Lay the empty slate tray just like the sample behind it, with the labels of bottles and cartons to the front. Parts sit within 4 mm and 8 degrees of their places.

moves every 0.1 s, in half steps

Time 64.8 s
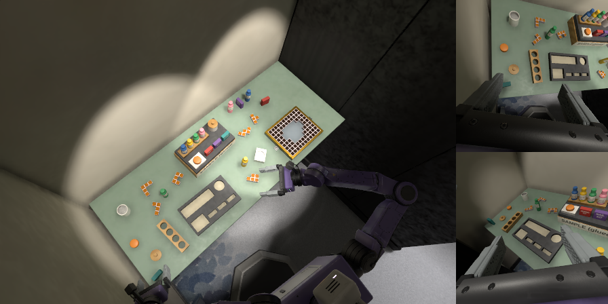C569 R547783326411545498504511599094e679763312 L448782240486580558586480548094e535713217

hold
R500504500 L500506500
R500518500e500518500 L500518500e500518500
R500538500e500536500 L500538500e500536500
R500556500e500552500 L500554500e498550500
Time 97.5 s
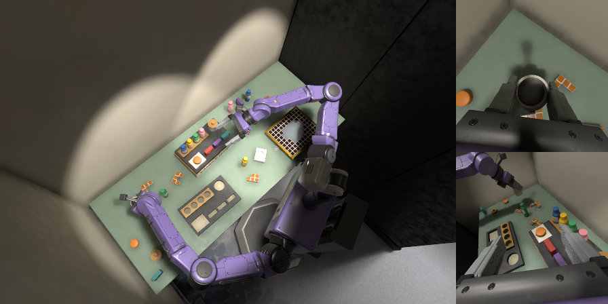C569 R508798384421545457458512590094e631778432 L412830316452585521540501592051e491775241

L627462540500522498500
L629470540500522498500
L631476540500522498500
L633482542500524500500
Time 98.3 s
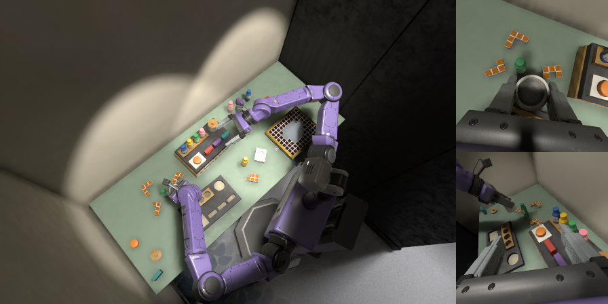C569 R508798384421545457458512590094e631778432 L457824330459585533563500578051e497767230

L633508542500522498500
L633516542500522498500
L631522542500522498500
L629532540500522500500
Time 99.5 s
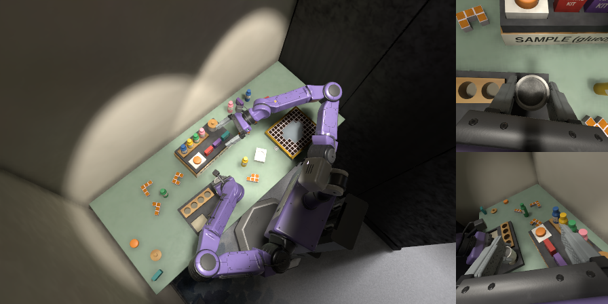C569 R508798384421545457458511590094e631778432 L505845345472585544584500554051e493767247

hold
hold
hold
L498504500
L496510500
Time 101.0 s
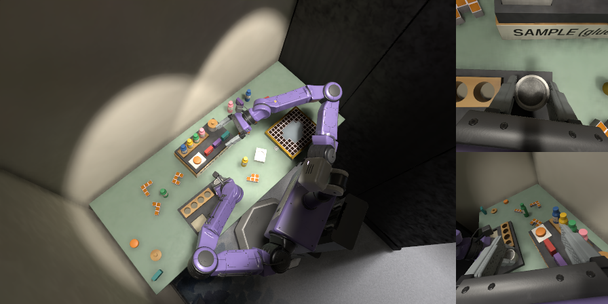C569 R508798384421545457458511590094e631778432 L505852345472585544584500554051e491771249

hold
L500500500500500500510
hold
hold
hold
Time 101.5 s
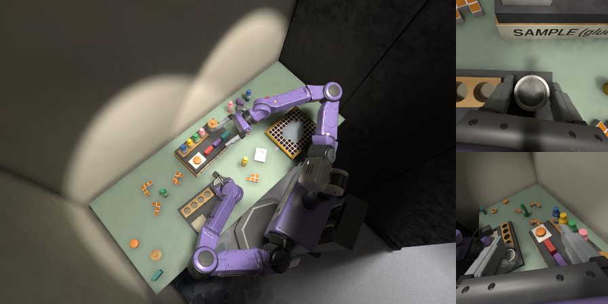C569 R508798384421545457458511590094e631778432 L505852345472585544584500554061e491771250

L500486500
L500458500
L487436485500494500500
L463432456500484500500
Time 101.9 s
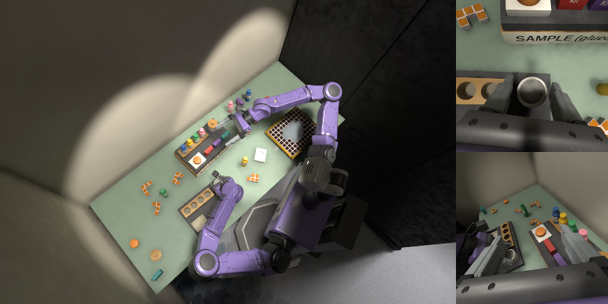C569 R508798384421545457458512590094e631778432 L504845344471585544583500555061e492768247

L437450428500474500500
L420472407500468498500
L411490398498466498500
L409498396498464498500
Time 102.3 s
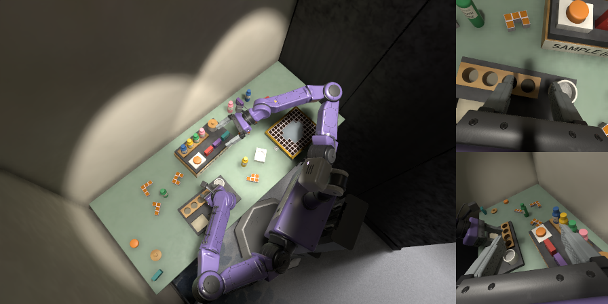C569 R508798384421545457458511590094e631778432 L490839328465586538572499569061e496768231

L409502394498464500495
L409502394498462500500
L407502392498462500495
L407500392498464498500
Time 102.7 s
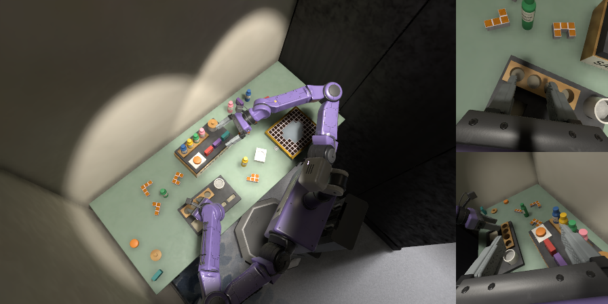C569 R508798384421544457458511590094e631778432 L475840311458586529556499583051e502774214

L409502392498464498495
L409502392498464498500
L409502392498462500495
L407502392498462500500
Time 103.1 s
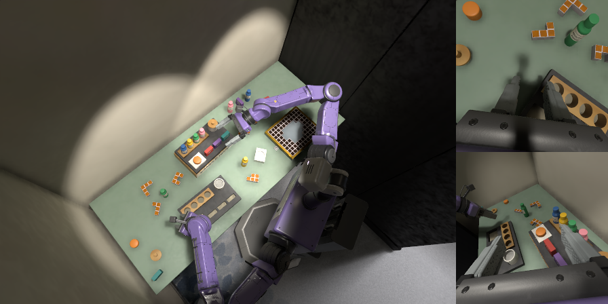C569 R508798384421545457458511590094e631778432 L459840293454587520537499593041e509782203

L407502392498462500495
L409504392498464498500
L411510392498464498497
L411518394498464500500
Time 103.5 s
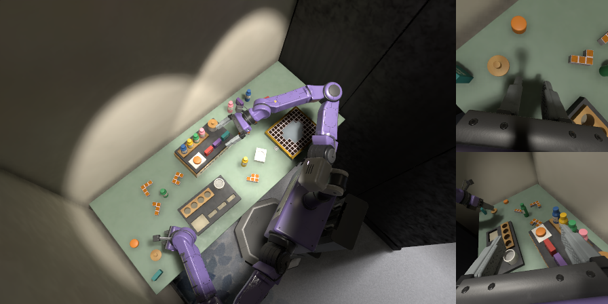C569 R508798384421545457458511590094e631778432 L444841275452587510517499598033e514788198

L420528403498466500500
L430536414498470500500
L448540435498474500500
L463540456498480500500
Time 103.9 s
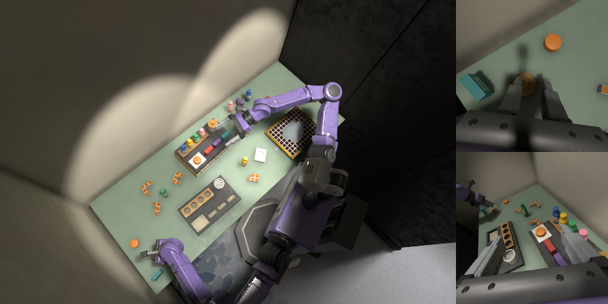C569 R508798384421545457458511590094e631778432 L433846261452588501500499600033e515790197

L480532475498486500500
L491520487
hold
hold
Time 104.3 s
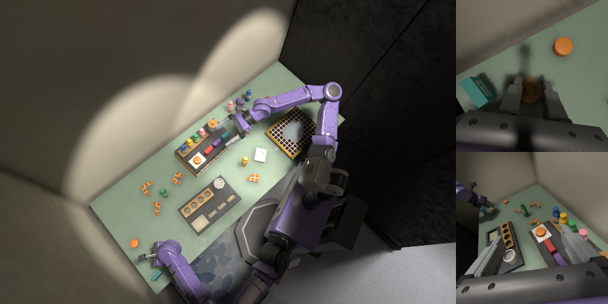C569 R508798384421545457458511590094e631778432 L431850259452588498496500600033e513789198

hold
L500516500
L500530502500500500496
L500538500
L500534500
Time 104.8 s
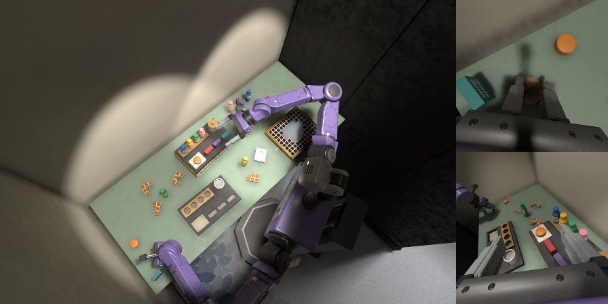C569 R508798384421545457458511590094e631778432 L431854259452588498496500600029e513789199

L502522500500500500496
L502510500
L500502500500500500497
L500500500
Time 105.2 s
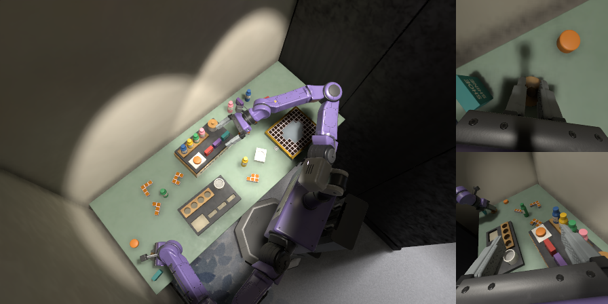C569 R508798384421545457458511590094e631778432 L431856259452588498496500600022e512789199

L500500500500500500496
hold
L500500500500500500496
hold
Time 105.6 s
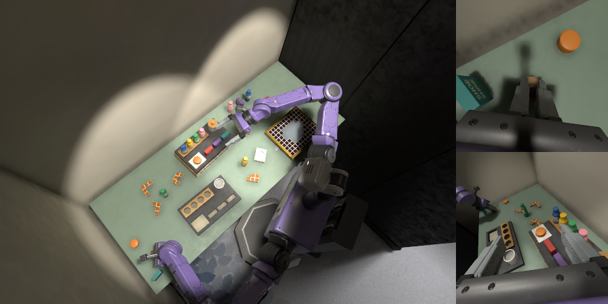C569 R508798384421545457458511590094e631778432 L431857259452588498496500600015e512789199

L500500500500500500496
hold
L500498500500500500496
L502496500
L504476504500504500500
L509454513500510500500
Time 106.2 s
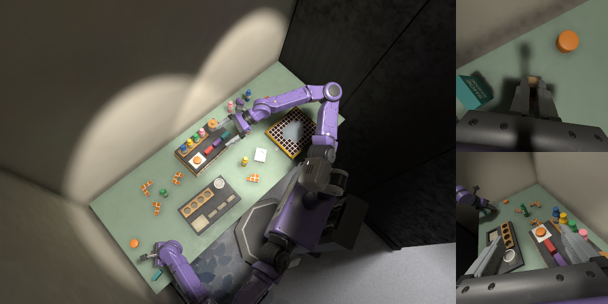C569 R507798384421545457458511590094e631778432 L431855259452588498497500600015e513789199

L526434534500518500500
L548426559500526500500
L567432582500532500500
L580442593500534500500
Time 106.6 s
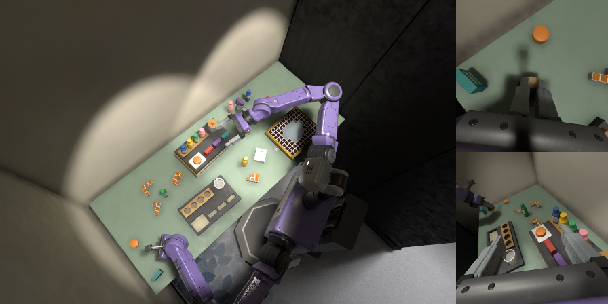C569 R508798384421545457458511590094e631778432 L440843269452587506512500599015e514789198

L585456601500536500500
L589466602500536500500
L589474604500536498500
L591482606500536498500e472464532
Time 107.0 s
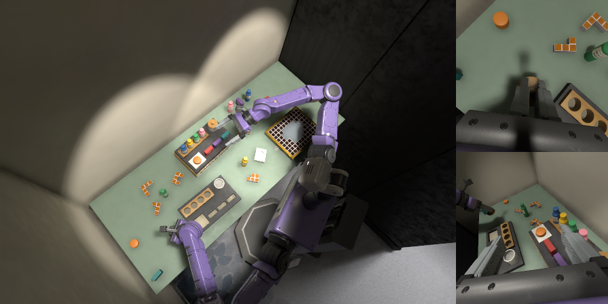C569 R508798384421545457458511590094e631778432 L454837287454587515532501595015e512785200

L591486608502536498500
L593494608502536498500
L593496608502536500500
L595500608500536500500
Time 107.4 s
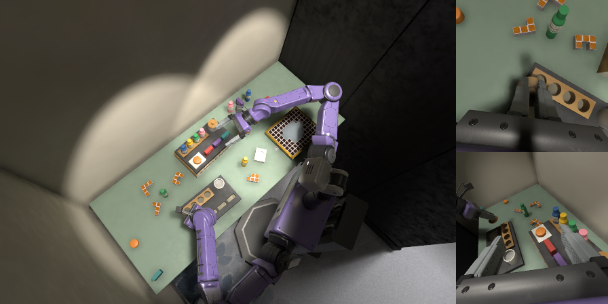C569 R508798384421545458458511590094e631778432 L470835305458587524551501586015e506777208

L595500608500536498500
L595500608502536498500
L595500608502536498500
L595502608502536498500
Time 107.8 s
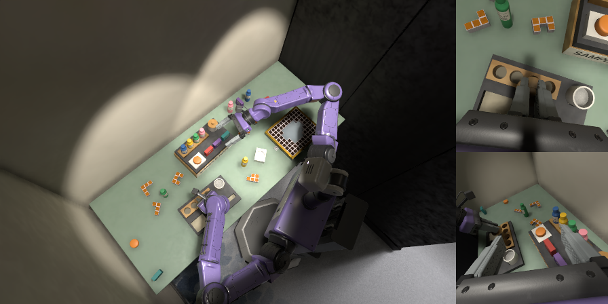C569 R508798384421545458458511590094e631778432 L486835323464588532568501573015e500769222

L591502606502534500500
L589504602502534500500
L578510589502530498500
L567516574502526498500
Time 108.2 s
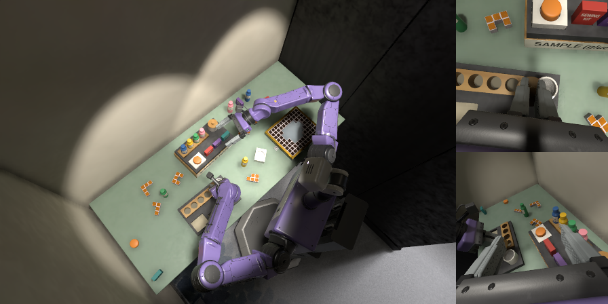C569 R508798384421545458458511590094e631778432 L500836339471588538580501559015e496764239

L545522551502518498500
L528526530502512498500
L513520515
hold
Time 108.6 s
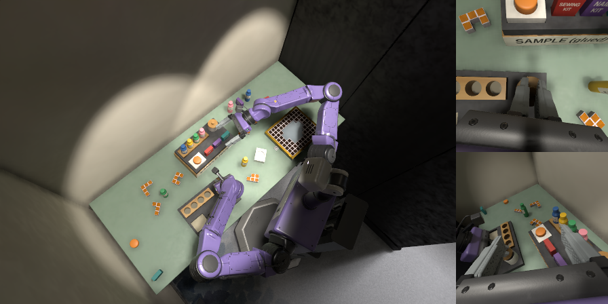C569 R508798384421545457458511590094e631778432 L505840345474588541584500554015e494765247

hold
hold
L500504500
L498510502
L498514502
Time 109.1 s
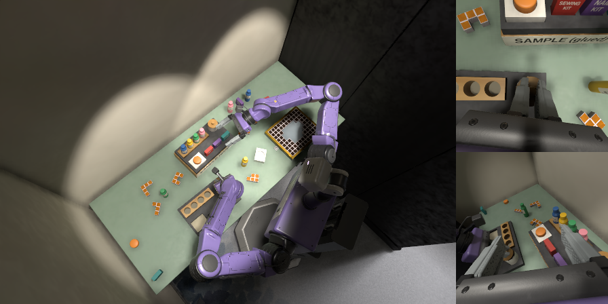C569 R508798384421545457458511590094e631778432 L505841345474588541584500554015e494765247

L498516500
L500514500
L502512500
hold
